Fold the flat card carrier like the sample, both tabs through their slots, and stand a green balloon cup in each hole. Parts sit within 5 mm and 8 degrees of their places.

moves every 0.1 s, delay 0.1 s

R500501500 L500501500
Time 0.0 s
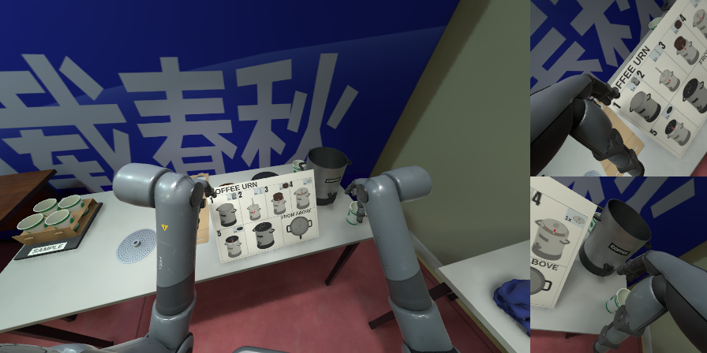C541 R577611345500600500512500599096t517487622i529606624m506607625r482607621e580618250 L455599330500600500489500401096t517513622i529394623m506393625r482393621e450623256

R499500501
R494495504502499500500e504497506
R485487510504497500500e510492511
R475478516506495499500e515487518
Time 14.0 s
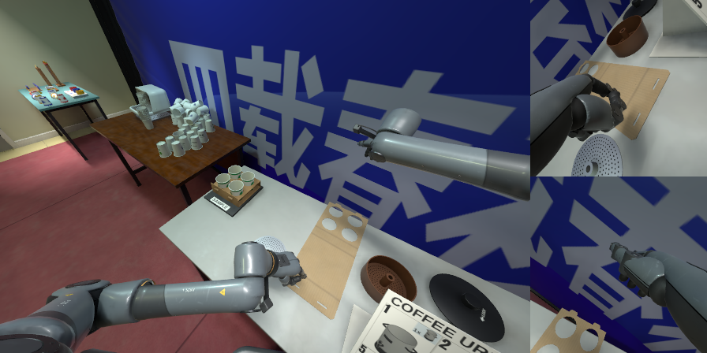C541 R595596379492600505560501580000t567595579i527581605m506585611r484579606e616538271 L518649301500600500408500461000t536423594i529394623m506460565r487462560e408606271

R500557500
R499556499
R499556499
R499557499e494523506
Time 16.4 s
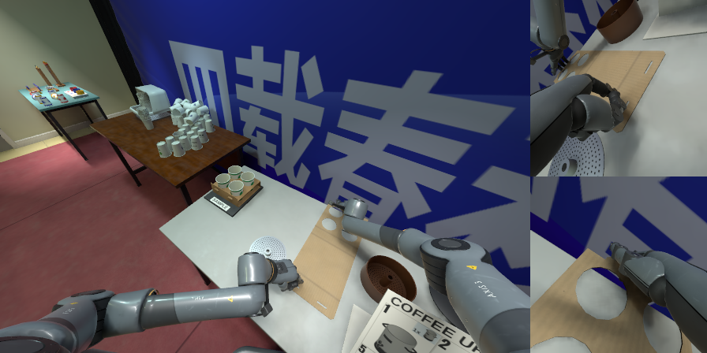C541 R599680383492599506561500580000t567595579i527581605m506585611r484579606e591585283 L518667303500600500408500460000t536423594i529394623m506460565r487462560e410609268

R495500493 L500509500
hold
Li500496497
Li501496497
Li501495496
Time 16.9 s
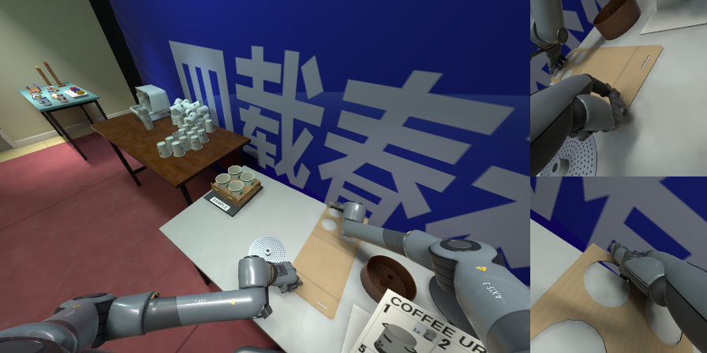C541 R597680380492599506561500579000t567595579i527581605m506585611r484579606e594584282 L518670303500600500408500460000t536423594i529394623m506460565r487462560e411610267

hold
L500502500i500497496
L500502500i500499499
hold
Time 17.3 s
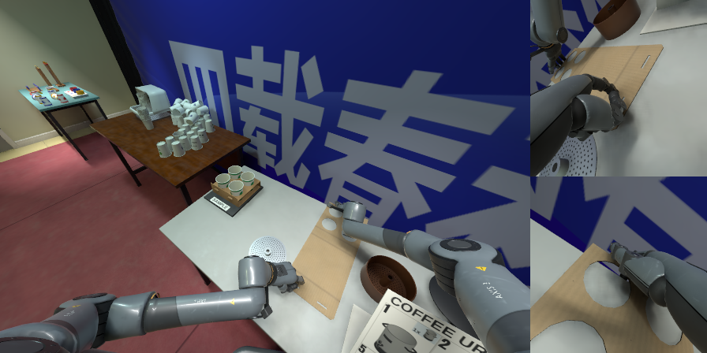C541 R597680380492599506561500579000t567595579i527581605m506585611r484579606e594584282 L518670303500600500408500460000t536423594i530390620m506460565r487462560e411610267

Li500501501
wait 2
R500501500 L500503500
L500505500
hold
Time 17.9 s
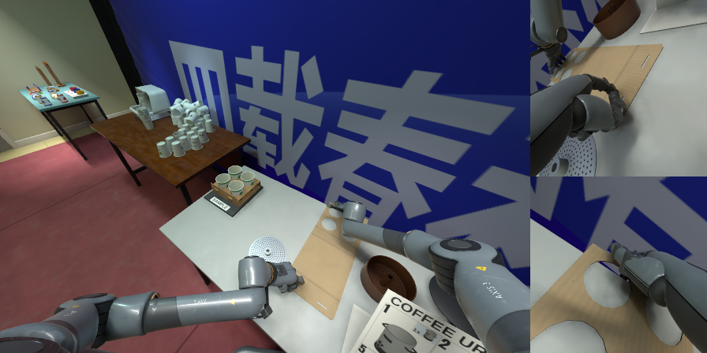C541 R597680380492599506561500580000t567595579i527581605m506585611r484579606e595584282 L518670303500600500408500460000t536423594i530390620m506460565r487462560e411610266

Li500501501
hold
hold
L499505500
L499506500
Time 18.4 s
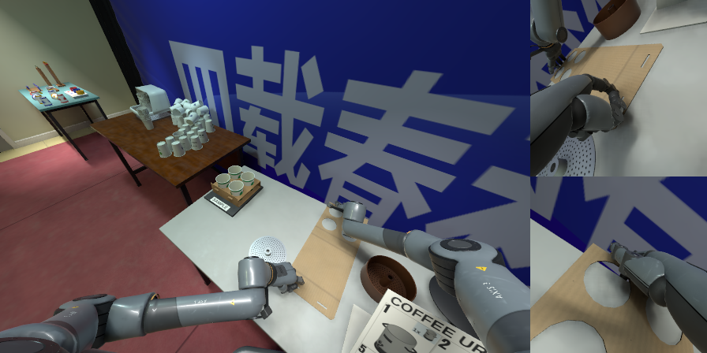C541 R597680380492599506561500579000t567595579i527581605m506585611r484579606e595584282 L518671303501600500408501460000t536423594i529390621m506460565r487462560e411610266

L499506500
Li500501500
Li500501500
Li500501500
R500499500 Li500500501
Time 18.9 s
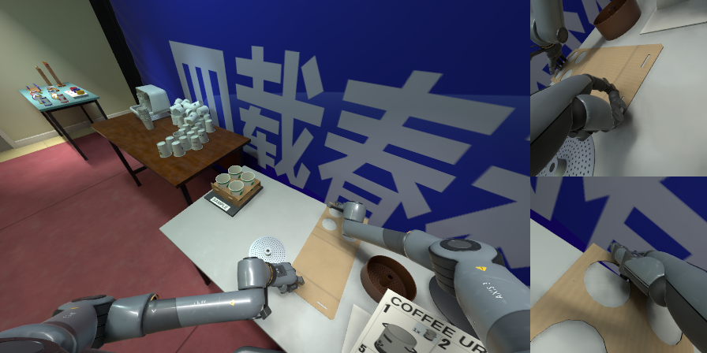C541 R597680380492599506561500579000t567595579i527581605m506585611r484579606e595584283 L518671303502600501408502460000t536423594i530390620m506460565r487462560e411610266

R501487501
R501472501
R500459499
R498451496e528462493 Li500501500
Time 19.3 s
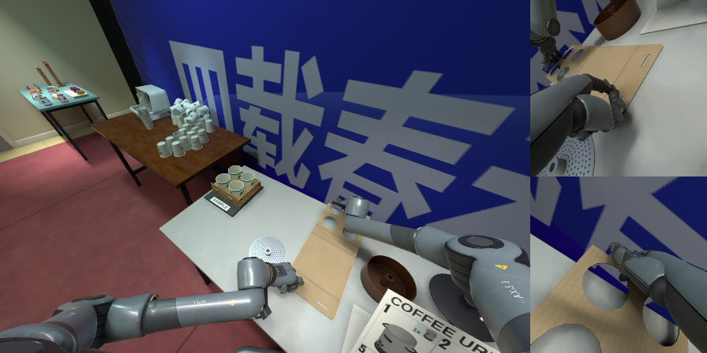C541 R597671380492599507561500579000t567595579i527581605m506585611r484579606e599580282 L518671303502600501408502460000t536423594i530390621m506460565r487462560e411610266

R496447494e526460492 Li500502500
R494447492e523462488 Li500501500
R492448489e520465487 Li500500499
R490449487e517466486 Li500501500
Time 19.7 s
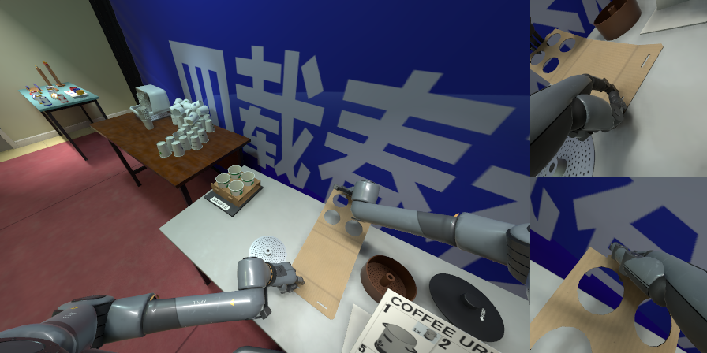C541 R594647377492599507561499580000t567595579i527581605m506585611r484579606e610564278 L518671303502600501408502460000t536423594i530390620m506460565r487462560e411610266

R488450484497500502500
R487451482495500503500 Li500502501
R486453480494499504500
R484454479493499505500
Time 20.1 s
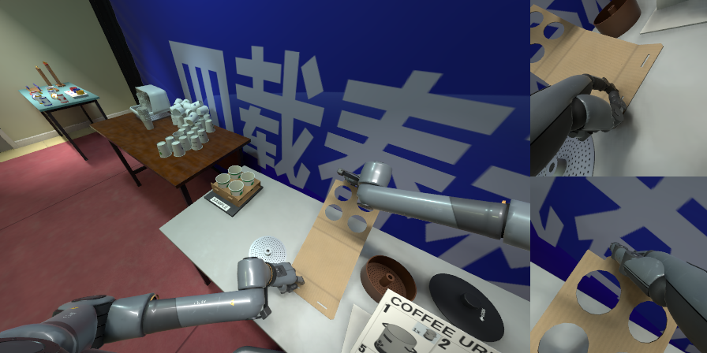C541 R588625369489599503560504580000t567595579i527581605m506585611r484579606e617551271 L518671303502600501408502460000t536423594i530389620m506460565r487462560e411610266

R482456476492499505500e506471486
R481458474492499505500 Li500502501
R480459473491499506500
R479461471490499507500
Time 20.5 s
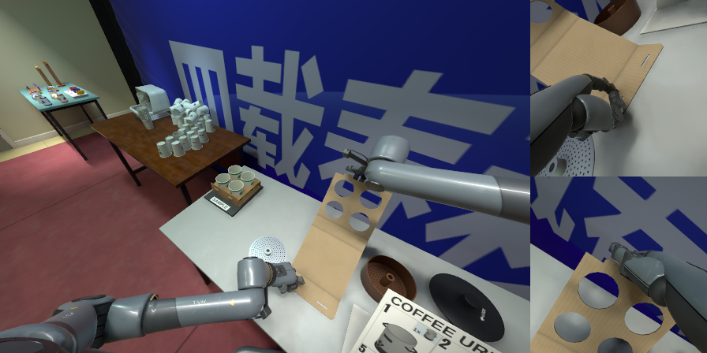C541 R580605357481598493558517579000t567595579i527581605m506585611r484579606e620539265 L518671303502600501408502460000t536423594i530389620m506460565r487462560e411610266

R477464470490499507500 Li500503501
R476467469490499507500i500499499
R478472471490499507500 Li500503502
R483479478492499506500i500500499
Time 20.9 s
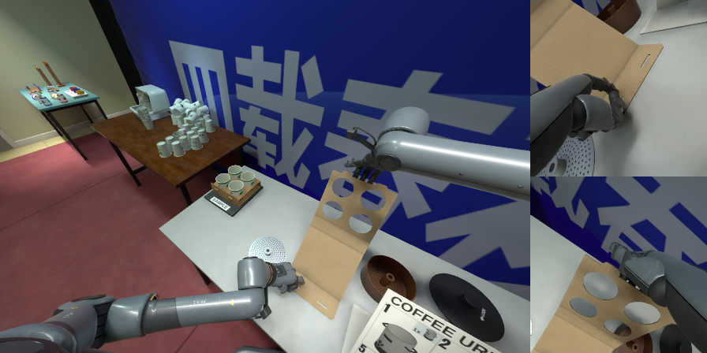C541 R569589343471594479554534577000t567595579i527581604m506585611r484579606e621532260 L518671303502600501408502460000t536423594i530389620m506460565r487462560e411610266

R497496497498499501500i500500501
R511514516504500497500e498501505 Li500502501
R519528528507501495500 Li500501500
R523533532508501494500
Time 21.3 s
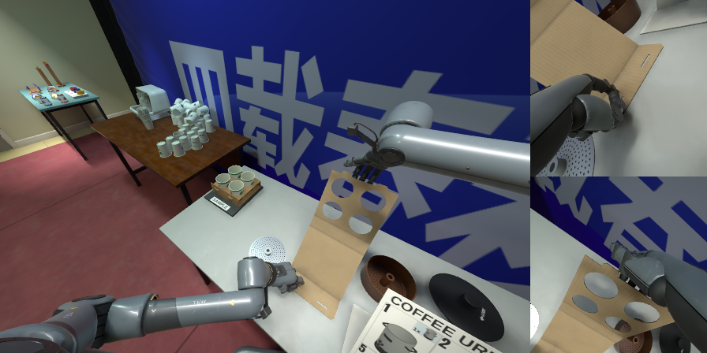C541 R570589344472594479554533577000t567595579i527581605m506585611r484579606e621530259 L518671303502600501408502460000t536423594i530390621m506460565r487462560e411610266

R523537532508501494500
R522539530509501494500 Li500503501
R521541528509501494500
R520543527508501494500
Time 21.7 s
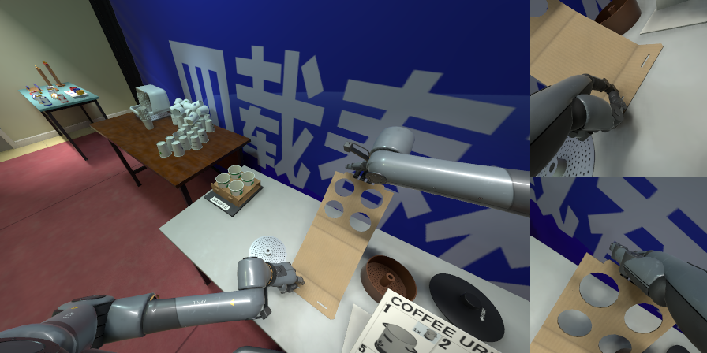C541 R580604358481598491558519579000t567595579i527581605m506585611r484579606e620537264 L518671303502600501408502460000t536423594i530389621m506460565r487462560e411610266

R519545525508501495500e494520514
R517547524508501495500e493521514
R516548522507501496500e493525514
R515550519506501496500e491527513
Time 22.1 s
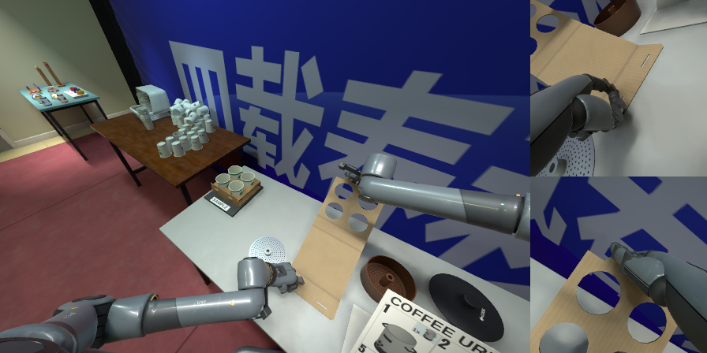C541 R588624369489599501560506580000t567595579i527581605m506585611r484579606e618547270 L518671303502600501408502460000t536423594i530390621m506460565r487462560e411611266

R513551518
R511552516502500499500 L499503500
R510554513 L499491500
R509554511e482530513 L502478503
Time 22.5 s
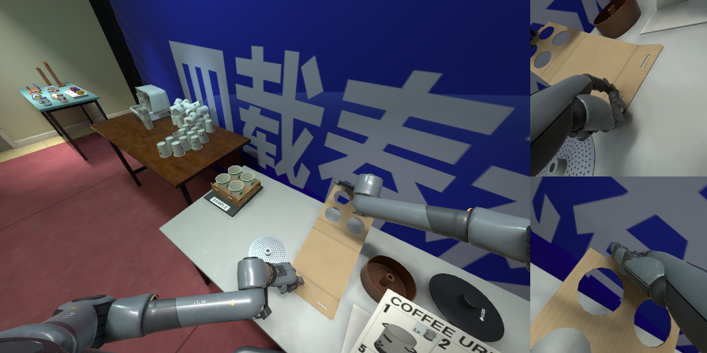C541 R594645377492600505561501580000t567595579i527581605m506585611r484579606e612559276 L518670303501600500408501460000t536423594i530390621m506460565r487462560e411610266

R506554508e480530511 L512479517500500500500i500501500
R504553506e478532509 L522488531501500497500i500498499
R502549504 L529497539502500496500
R501541502 L531502542502500496500
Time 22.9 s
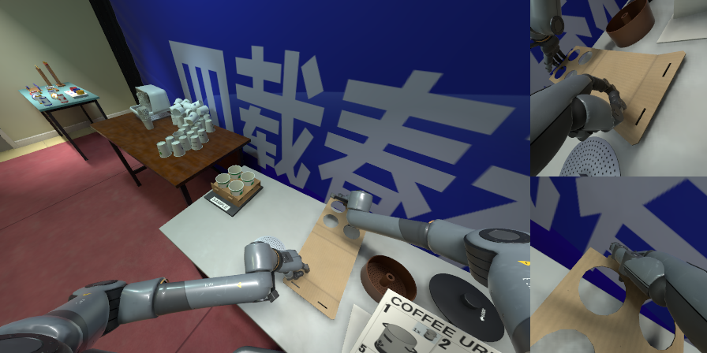C541 R597667380492600506561501579000t567595579i527581605m506585611r484579606e603573281 L525663312504600501408504460000t536423594i529391621m506460565r487462560e414609273

R501524500 L530503542502500496500
L529504540502500495500
R500501500 L526508536503500495500
L522513531503500496500
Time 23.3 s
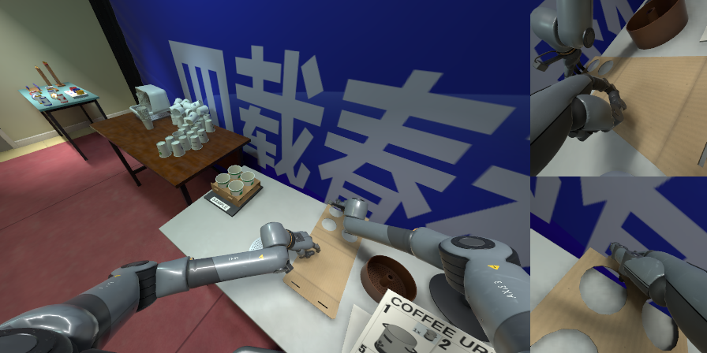C541 R597676380492599506561500579000t567595579i527581605m506585611r484579606e597581282 L538664330510599504409510461000t536423594i529390621m506460565r487462560e428609283

L513518519
R500499500 L504521506
R499486500 L499519500500499499500
R498471499 L498515499
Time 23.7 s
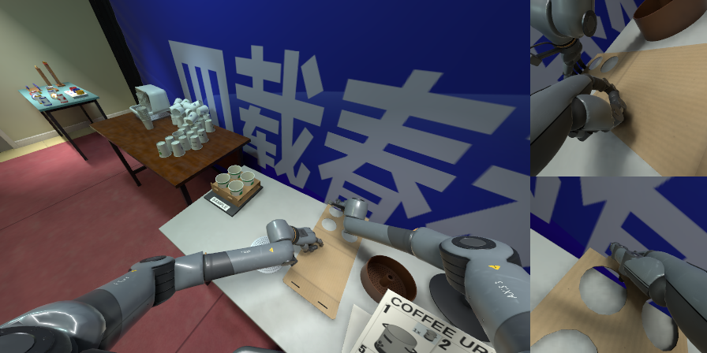C541 R597675380492599506561500579000t567595579i527581605m506585611r484579606e597581282 L543671337512599505409513461000t536423594i529390621m506460565r487462560e437609285

R497460494e525468493 L500509499
R494454491e526463491
R491454487i500500499e524465489
R489455484e522467486
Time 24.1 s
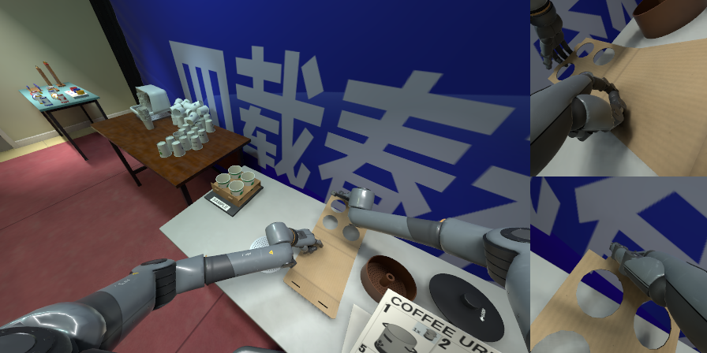C541 R595656377492599507561499579000t567595579i527581605m506585611r484579606e607569279 L543673337514599506410515460000t536423594i530389620m506460565r487462560e438610285

R486457481497499502500i500501499 Li500502501
R483459478494499504500
R481462475492499505500
R480466472491499506500 Li500503502
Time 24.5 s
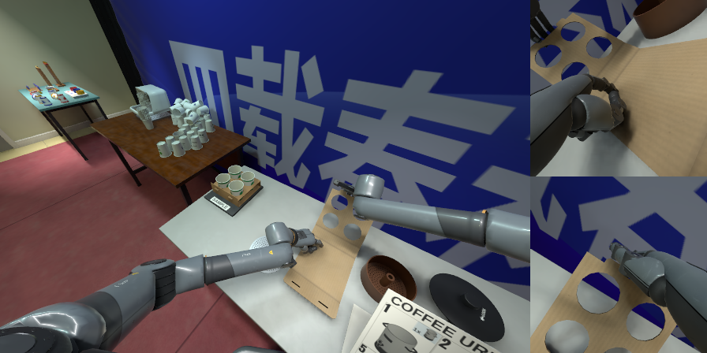C541 R588637368488599502560506580000t567595579i527582604m506585611r484579606e615556273 L543673337514599506410516460000t536423594i530389620m506460565r487462560e437610284

R478470469491499507500
R476473468490499507500i500499500e506476489
R474477466489498508500 Li500503501
R473482466489498508500
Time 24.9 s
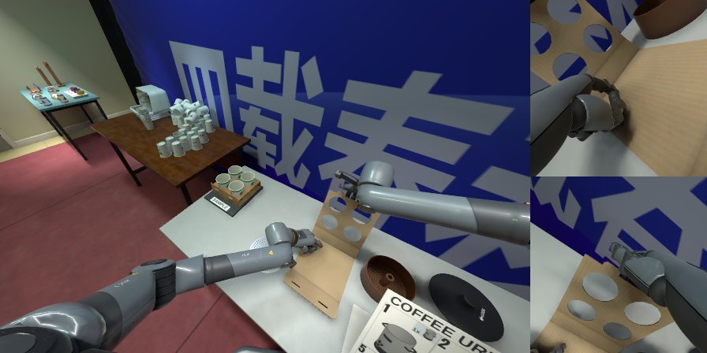C541 R577624354478597489557522579000t567595579i527581604m506585611r484579606e620547267 L543673337515599506410516460000t536423594i530389621m506460565r487462560e437610284

R476488468490499507500
R480492473491499506500
R489497485494499504500
R496500496
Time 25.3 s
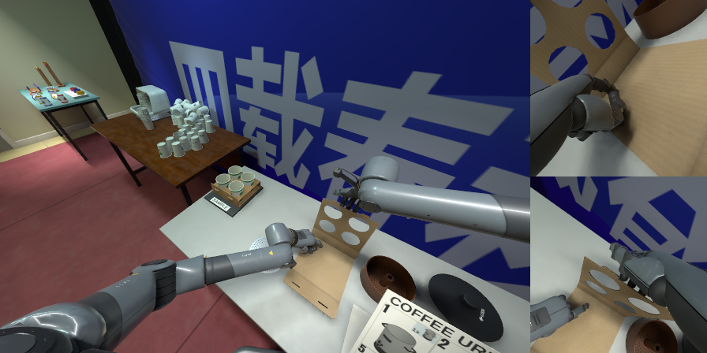C541 R567619340470592476553537576000t567595579i527581604m506585611r484579606e621542263 L543674337515599506410516460000t536423594i530389621m506460565r487462560e438610284

hold
R500502501 Li500503501
Li500503501
Li500504501
Rr500499499
R501502501
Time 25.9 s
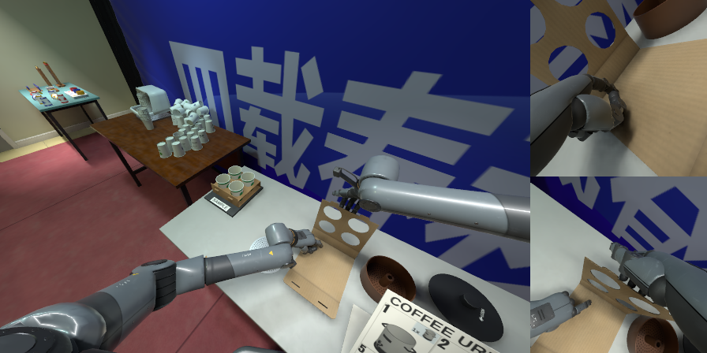C541 R566618340469592475553539576000t567595579i527581604m506585611r484579606e621542263 L543674337515599506410516460000t536423594i530389620m506460565r487462560e438610284

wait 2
R500502500
hold
R504503507502500499500r500500501
R512506518505501496500
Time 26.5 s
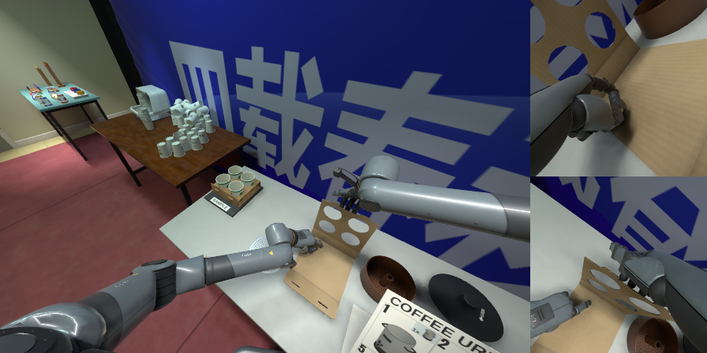C541 R567619340469592475553539576000t567595579i527581604m506585611r484579605e621542263 L543674337515599506410516460000t536423594i530389620m506460565r487462560e438610284

R520511527507501494500 Li500504502
R525517533509501493500e495507510
R526522535510501493500 Li499505502
R526525535510502493500
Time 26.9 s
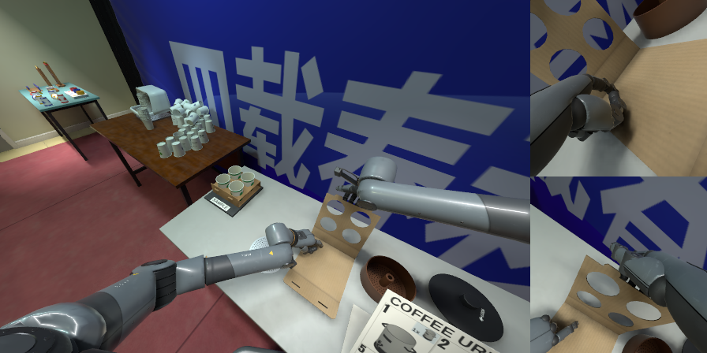C541 R575623351476596484556527578000t567595579i527581604m506585611r484579606e620545266 L543673337515599506410516460000t536423594i530389620m506460565r487462560e438610284

R524531532510502493500
R522536529509501494500
R520540526508501495500
R518542524507501495500e488525513
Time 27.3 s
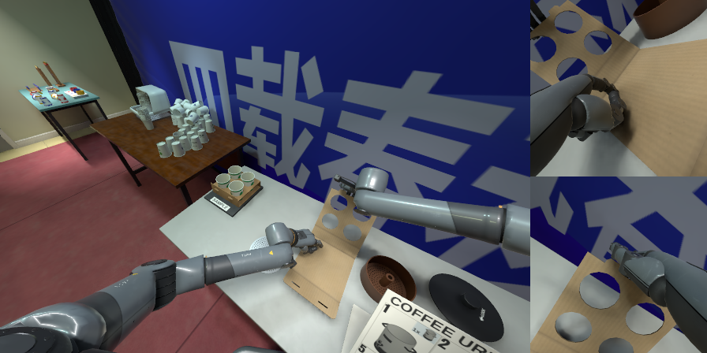C541 R586635366486599498559510580000t567595579i527581604m506585611r484579606e617553272 L543673337515599506410516460000t536423594i530390621m506460565r487462560e438610284

R515541521506501496500e487523512 L500500501
R513537517 L502490505500500501500
R509527511502500499500 L508483512
R504513504 L514483518501501499500i500499500
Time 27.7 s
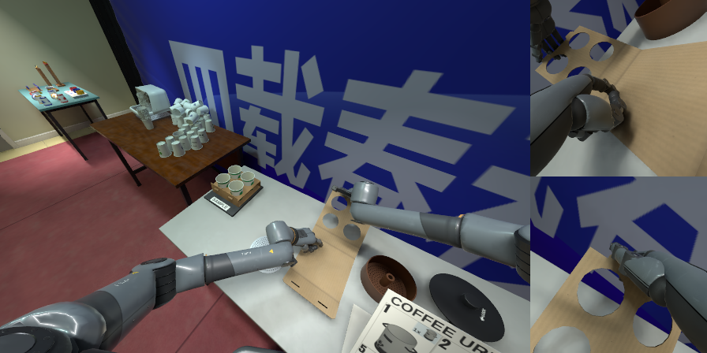C541 R593651375491599505561501579000t567595579i527581604m506585611r484579606e611564277 L544671338514599506410515460000t536423594i529393622m506460565r487462560e437609285

L515493519501501498500i500497499
R500501500 L511508516i500496499
L507515510
L503515506
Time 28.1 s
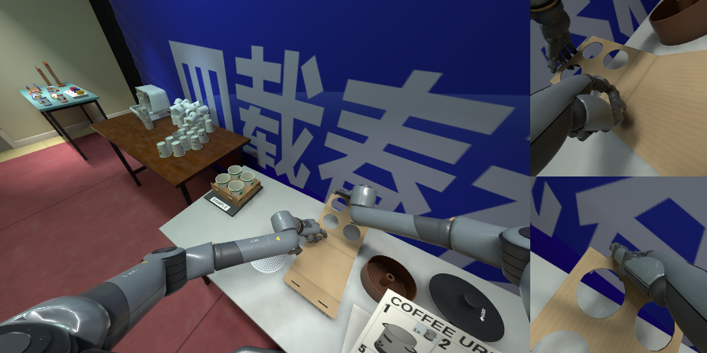C541 R594654376492599506561500580000t567595579i527581604m506585611r484579606e609566278 L549668345516598506410517461000t536423594i529391621m506460565r487462560e444606290

R496495496499500500500 L502513504
R491483489 L501513502i500499499
R487474482498500502500 L501512501500499501500
R484470477495499504500 Li500502500
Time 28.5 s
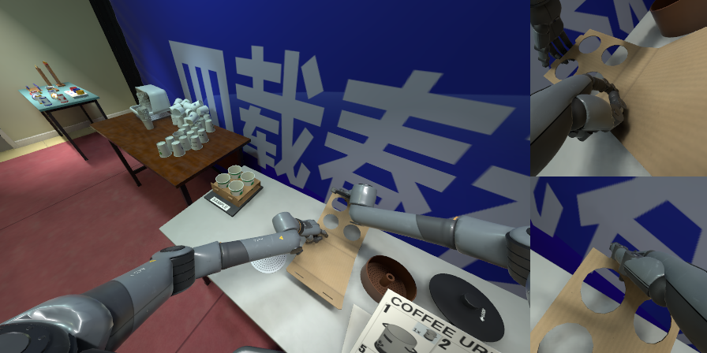C541 R592651374492599506561501579000t567595579i527581605m506585611r484579606e611564276 L551672348517598507410519461000t536423594i530388620m506460565r487462560e448606290

R482470475492499505500e512470489 L500507500i500504502
R480473473491499506500 Li500504502
R478478470491499507500i500499500 L499507500
R476482468490499507500 Li499506502
